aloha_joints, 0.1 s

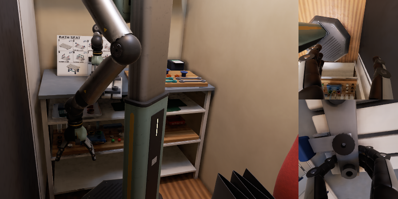R joints 51 48 -80 81 -65 -22 -8, 482 -330 834, 0 -1 -100, -56 83 -1, 50, tips 0 -36 145, 23 31 146, 0 32 146, -23 33 146. L joints -49 2 0 97 0 -48 -131, 75 251 671, 0 2 -100, 66 75 2, 126, tips 0 76 145, 23 -74 147, 0 -74 147, -23 -74 147. Torso joints 903. Base. Camera -645 889 1301, 47 -81 -35, -85 -52 6
[-0.854, 0.027, 0.003, 1.693, 0.004, -0.841, -2.281, 1.00, 0.000, 0.076, 0.145, 0.023, -0.074, 0.147, 0.000, -0.074, 0.147, -0.023, -0.074, 0.147, 0.887, 0.841, -1.397, 1.410, -1.143, -0.381, -0.148, 0.40, 0.000, -0.036, 0.145, 0.023, 0.031, 0.146, 0.000, 0.032, 0.146, -0.023, 0.033, 0.146, 0.903, 0.000, 0.000, 0.000]

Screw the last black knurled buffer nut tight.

[-0.855, 0.027, 0.003, 1.693, 0.004, -0.840, -2.281, 1.00, 0.000, 0.076, 0.145, 0.023, -0.074, 0.147, 0.000, -0.074, 0.147, -0.023, -0.074, 0.147, 0.866, 0.849, -1.370, 1.412, -1.138, -0.389, -0.035, 0.28, 0.000, -0.007, 0.136, 0.023, 0.015, 0.143, 0.000, 0.016, 0.143, -0.023, 0.016, 0.142, 0.903, 0.000, 0.000, 0.000]
